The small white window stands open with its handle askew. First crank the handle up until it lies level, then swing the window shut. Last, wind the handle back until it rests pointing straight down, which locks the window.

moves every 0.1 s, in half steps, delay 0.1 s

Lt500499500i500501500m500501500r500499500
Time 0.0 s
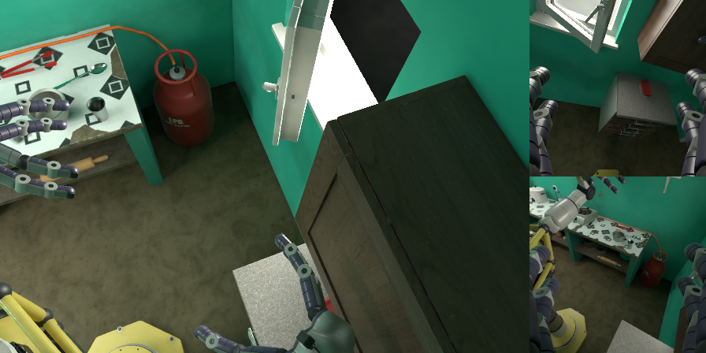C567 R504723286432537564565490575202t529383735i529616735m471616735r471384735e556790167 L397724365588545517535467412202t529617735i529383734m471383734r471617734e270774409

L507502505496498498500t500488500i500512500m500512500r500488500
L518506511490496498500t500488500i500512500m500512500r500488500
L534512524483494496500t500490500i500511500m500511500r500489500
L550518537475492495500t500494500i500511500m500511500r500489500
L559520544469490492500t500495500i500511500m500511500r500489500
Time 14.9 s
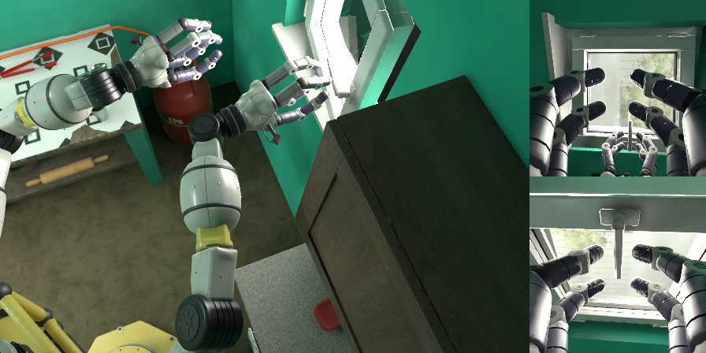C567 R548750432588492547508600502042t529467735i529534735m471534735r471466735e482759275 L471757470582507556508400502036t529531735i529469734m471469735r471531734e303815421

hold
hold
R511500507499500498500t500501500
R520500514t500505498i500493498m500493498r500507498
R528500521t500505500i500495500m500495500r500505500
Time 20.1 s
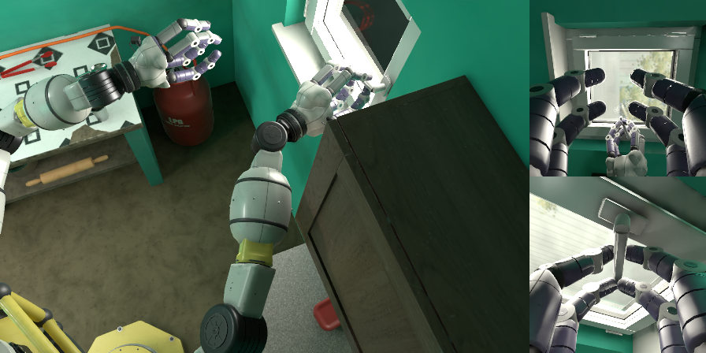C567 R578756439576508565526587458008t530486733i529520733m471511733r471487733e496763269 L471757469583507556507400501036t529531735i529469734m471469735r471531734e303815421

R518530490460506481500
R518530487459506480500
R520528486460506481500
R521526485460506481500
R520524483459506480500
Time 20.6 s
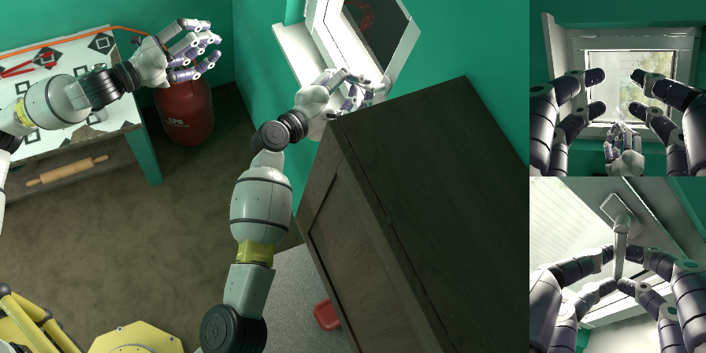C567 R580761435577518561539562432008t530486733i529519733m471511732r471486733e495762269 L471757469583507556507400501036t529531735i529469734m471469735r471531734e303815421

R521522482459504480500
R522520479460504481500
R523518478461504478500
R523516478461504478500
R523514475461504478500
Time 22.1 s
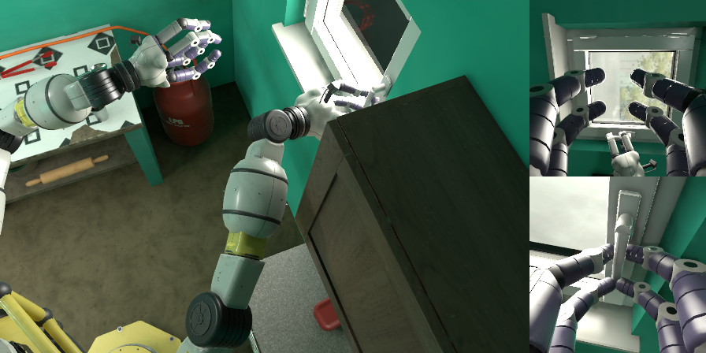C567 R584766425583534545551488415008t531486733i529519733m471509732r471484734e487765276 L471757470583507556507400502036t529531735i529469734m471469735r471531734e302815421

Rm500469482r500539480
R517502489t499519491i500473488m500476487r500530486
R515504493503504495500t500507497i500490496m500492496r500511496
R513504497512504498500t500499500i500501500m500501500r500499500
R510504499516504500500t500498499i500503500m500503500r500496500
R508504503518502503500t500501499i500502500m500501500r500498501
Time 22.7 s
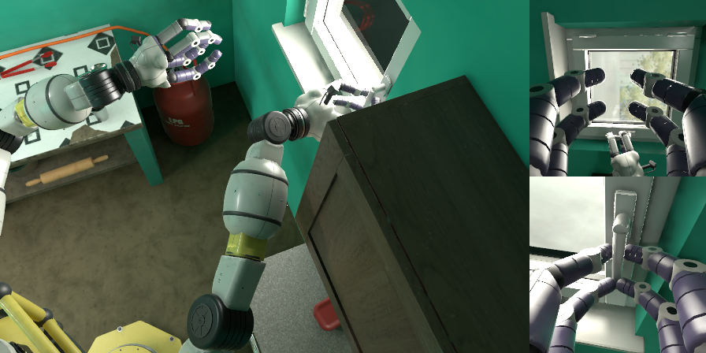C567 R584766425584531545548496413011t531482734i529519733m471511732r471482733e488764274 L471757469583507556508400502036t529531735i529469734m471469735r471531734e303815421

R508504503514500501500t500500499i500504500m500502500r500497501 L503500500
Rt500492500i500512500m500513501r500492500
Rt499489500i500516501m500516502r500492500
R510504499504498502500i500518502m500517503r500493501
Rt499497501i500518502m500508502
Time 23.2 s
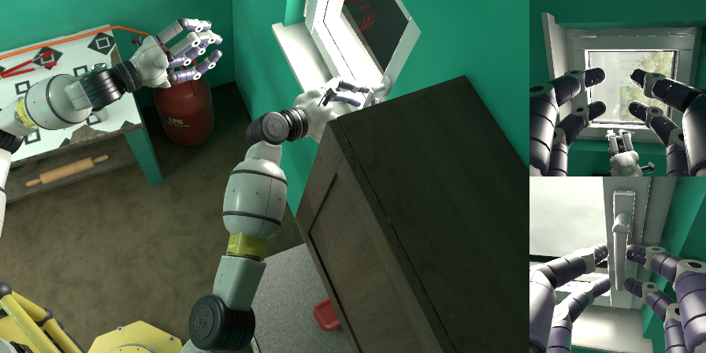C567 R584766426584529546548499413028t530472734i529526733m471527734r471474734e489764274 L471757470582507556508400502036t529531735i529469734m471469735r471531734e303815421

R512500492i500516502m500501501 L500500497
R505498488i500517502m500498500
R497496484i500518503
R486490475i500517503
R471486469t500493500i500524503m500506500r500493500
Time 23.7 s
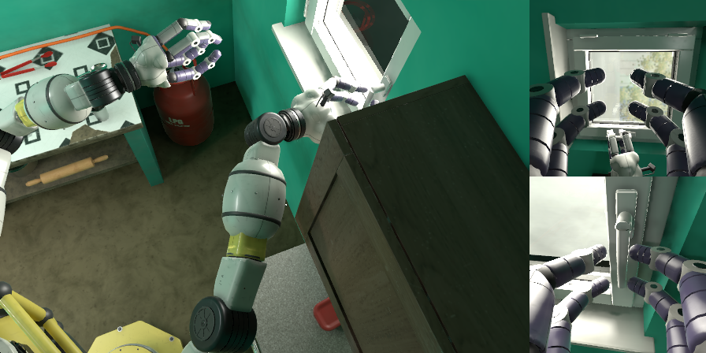C567 R581766425584529546549499413035t529472735i529532734m471529735r471473735e490760271 L471757470583507556508400502036t529531735i529469734m471469735r471531734e303815421

R452484462t500482500i500537501m500518500r500481500e514432446
R431486456t500482500i500539499m500518500r500481500 L502498499
R411494458i500523498
R404502461i500501500
R410510469i500481501 L498502501
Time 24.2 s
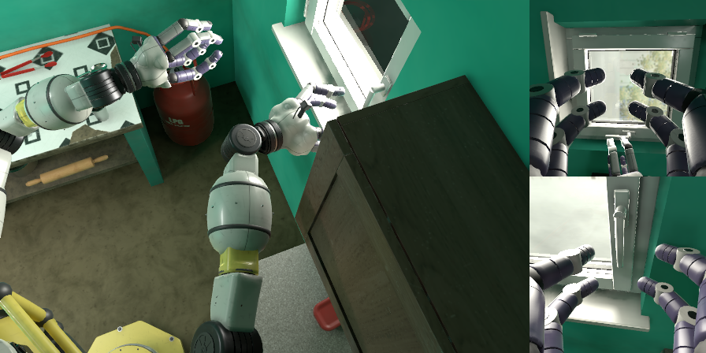C567 R560764414583528548550501413090t529452735i529567734m471547735r471453735e492743256 L471757470583507556508400501036t529531735i529469734m471469735r471531734e303815421

R420512474i500479501
R441512480i500485500
R461510488
R483508496 L501500502
hold
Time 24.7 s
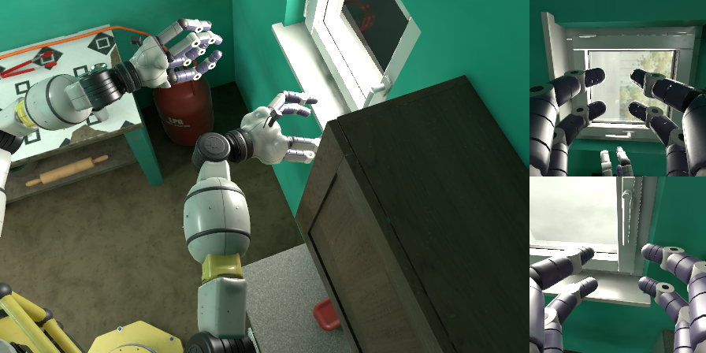C567 R548766411583529547549501413071t529452735i529549735m471548735r471452735e489738253 L471757470583507556508400502036t529531735i529469734m471469735r471531734e303815421

Ri500499500 L498500501
hold
R499500498
hold
hold
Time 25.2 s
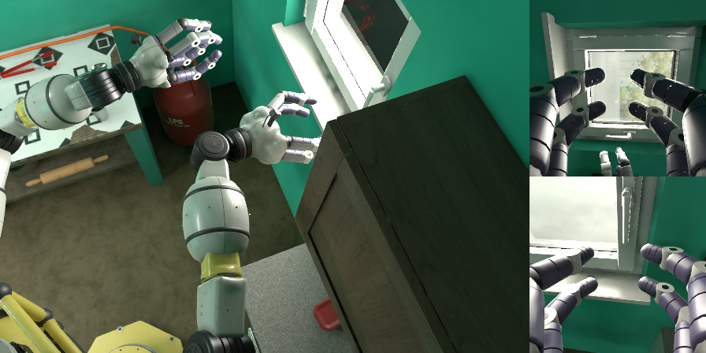C567 R548766411583529547549501413071t529452735i529548735m471548735r471452735e489738254 L471757470583507556508400502036t529531735i529469734m471469735r471531734e303815421

hold
hold
hold
hold
hold
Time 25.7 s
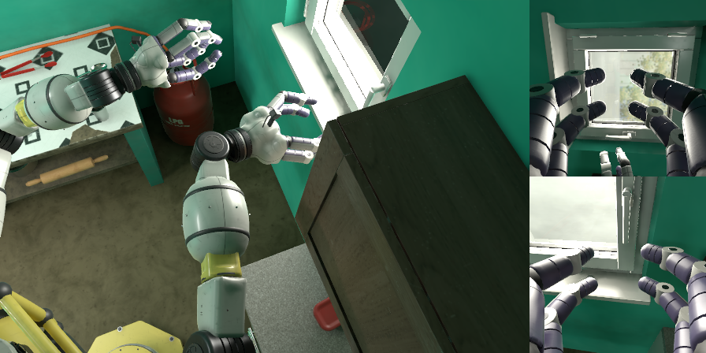C567 R548766411583529547549501413071t529452735i529548735m471548735r471452735e489738254 L471757470583507556508400502036t529531735i529469734m471469735r471531734e303815421

done
